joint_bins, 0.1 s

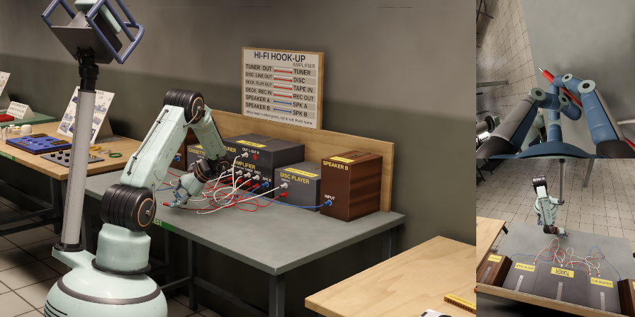R joints -22 33 95 45 64 47, 365 345 30, -41 58 -71, 42 -57 -71, 12, tips 0 28 100, 7 0 144, -7 1 144. Torso joints 164. Base. Camera -931 -1426 745, 66 72 -24, 74 -68 0

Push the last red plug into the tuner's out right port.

128 127 128 128 129 129 18 128 128 128 128 128 128 128 128 128 128 128 128 128
